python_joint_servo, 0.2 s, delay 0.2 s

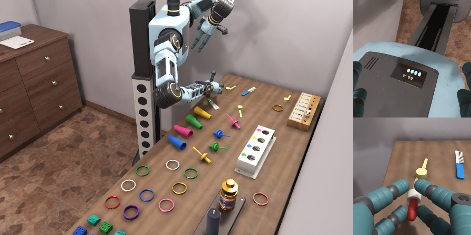R joints 29 72 -79 138 36 -8 95, 305 -36 856, 30 86 -42, 94 -33 0, 4, tips 19 -10 131, 19 10 131, -19 12 132, -19 -12 132. L joints 125 -11 -90 81 -24 109 9, 196 -74 1138, -49 34 -80, -6 -93 -36, 112, tips 19 66 131, 19 -66 131, -19 -66 131, -19 66 131. Torso joints 666. Base. Camera 362 -1446 1665, -16 79 -59, 98 20 0
right.servo_j([0.512, 1.253, -1.387, 2.401, 0.632, -0.147, 1.665])
right.gripper.move(0.004)
right.move_thumb(0.019, -0.010, 0.131)
right.move_index(0.019, 0.010, 0.131)
right.move_middle(-0.019, 0.012, 0.132)
right.move_ring(-0.019, -0.012, 0.132)
left.servo_j([2.174, -0.188, -1.565, 1.415, -0.417, 1.894, 0.153])
left.gripper.move(0.112)
left.move_thumb(0.019, 0.066, 0.131)
left.move_index(0.019, -0.066, 0.131)
left.move_middle(-0.019, -0.066, 0.131)
left.move_ring(-0.019, 0.066, 0.131)
torso.move(0.666)
base.move(0.000, 0.000, 0.000)

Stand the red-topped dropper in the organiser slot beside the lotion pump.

right.servo_j([0.866, 1.401, -1.623, 2.477, 0.925, -0.168, 1.371])
right.move_middle(-0.019, 0.002, 0.128)
right.move_ring(-0.019, -0.004, 0.129)
left.servo_j([2.174, -0.188, -1.564, 1.414, -0.417, 1.895, 0.153])
